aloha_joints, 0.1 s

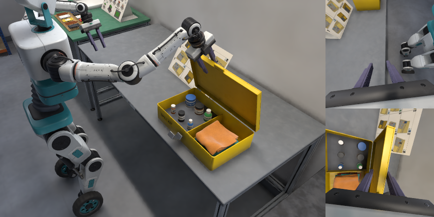R joints 90 47 -46 49 61 -92 -97, 656 -512 328, 50 0 -87, 87 1 50, 48. L joints 109 78 -111 115 116 -64 -50, 408 243 172, 10 -52 -85, -98 -18 0, 51. Torso joints 365. Base. Camera -122 -1285 994, 42 63 -65, 83 -56 -1
[1.907, 1.355, -1.940, 2.010, 2.032, -1.112, -0.866, 0.40, 1.573, 0.823, -0.804, 0.848, 1.071, -1.601, -1.696, 0.38, 0.365, 0.000, 0.000, 0.000]

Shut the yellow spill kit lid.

[1.907, 1.355, -1.940, 2.010, 2.032, -1.112, -0.866, 0.40, 1.573, 0.823, -0.804, 0.847, 1.071, -1.601, -1.696, 0.38, 0.365, -0.006, 0.000, 0.000]
